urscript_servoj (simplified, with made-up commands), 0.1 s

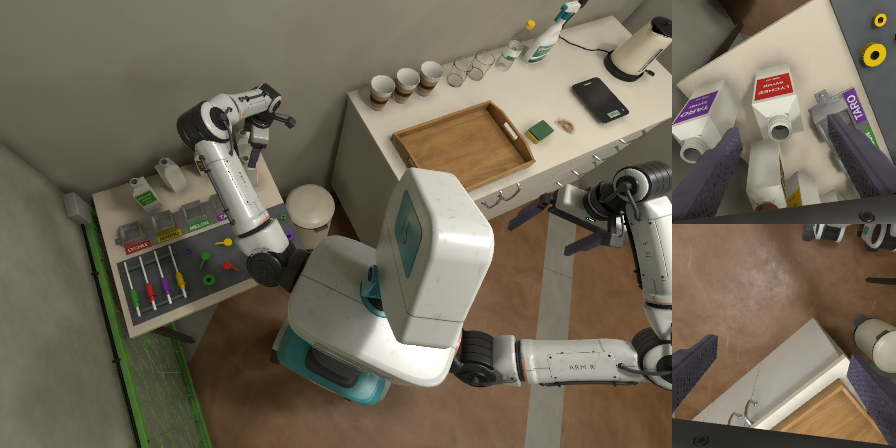R joints 156 49 -119 94 -48 111 -138, 360 -290 521, 0 0 -100, 0 100 0, 128. L joints -40 132 4 88 118 -64 127, 416 530 201, -14 21 -97, -87 -49 3, 85. Torso joints 401. Base. Camera -139 100 1231, 40 6 -91, 41 -90 12
right: servoj([2.7302, 0.8572, -2.0841, 1.6468, -0.8309, 1.9383, -2.4064])
right: rq_move(0)
left: servoj([-0.6925, 2.3116, 0.0716, 1.5366, 2.0658, -1.1184, 2.2197])
left: rq_move(86)
set_torso([0.401])
set_base([0.000, 0.000, 0.0000])

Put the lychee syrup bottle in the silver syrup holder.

left: servoj([-0.7187, 2.3125, 0.0669, 1.5137, 2.0663, -1.0948, 2.2799])
set_base([0.000, 0.000, -0.0002])
